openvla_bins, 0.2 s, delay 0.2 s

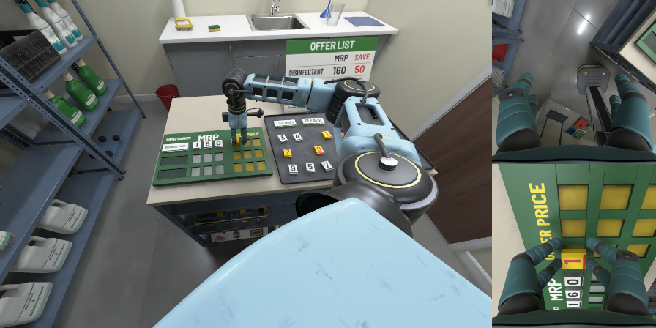R -29 -104 657, 0 58 82, 12 81 -58, 34, tips 19 -26 131, 19 25 131, -19 26 131, -19 -26 131. L -478 86 246, 0 58 81, 77 -52 37, 112, tips 19 66 131, 19 -66 131, -19 -66 131, -19 66 131. Base. Head -40 54. Camera 528, 0 -58 -81

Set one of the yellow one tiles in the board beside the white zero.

129 131 133 128 128 128 85 128 128 128 128 129 128 128 128 128 128 127 128 128 128 128 128 128 128 255 128 128 128 128 128 128 128 128 128 128 128 128 128 128 128 128 128
